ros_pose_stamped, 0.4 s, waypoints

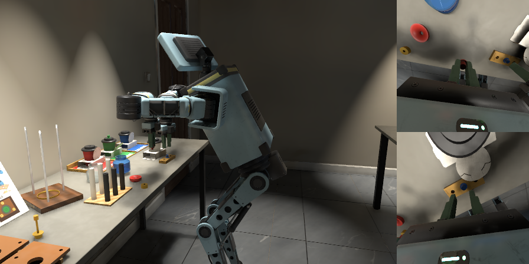R 356 0 89, 0 0 -100, -34 -94 0, 30. L 359 182 140, 0 -1 -100, 0 -100 1, 13. Base. Camera -297 1565 533, 28 -94 -21, -96 -28 -1
right_pose: {position: {x: 0.3562, y: -0.0004, z: 0.0892}, orientation: {x: -0.985, y: 0.174, z: -0.002, w: 0.001}}
right_gripper: {position: 0.0305}
left_pose: {position: {x: 0.3590, y: 0.1816, z: 0.1397}, orientation: {x: 1.000, y: -0.002, z: 0.002, w: 0.005}}
left_gripper: {position: 0.0134}
base: {forward: 0.0000, left: 0.0000, turn_left: 0.000}

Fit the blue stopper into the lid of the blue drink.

right_pose: {position: {x: 0.3545, y: -0.0025, z: 0.0311}, orientation: {x: -0.985, y: 0.173, z: -0.002, w: 0.001}}
left_pose: {position: {x: 0.3590, y: 0.1816, z: 0.1394}, orientation: {x: 1.000, y: 0.000, z: 0.002, w: 0.004}}
left_gripper: {position: 0.0117}
base: {forward: 0.0000, left: 0.0001, turn_left: 0.000}
